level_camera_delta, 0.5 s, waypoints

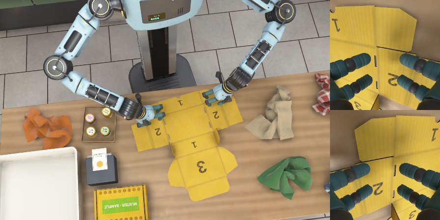R -68 1378 442, 41 91 10, 87 -42 25, 37, tips 19 -27 111, 19 26 111, -19 26 111, -19 -27 111. L 187 1380 517, -40 91 -13, 87 42 26, 36, tips 18 26 111, 19 -26 111, -19 -26 111, -19 26 110. Base. Camera 1411, -2 94 33, 100 2 0

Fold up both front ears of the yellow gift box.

R471504535501499500501t500501500i500500500m500501500r500500500 L506504545501501501501t500500499i500500500m500500500r500501500 B500500500
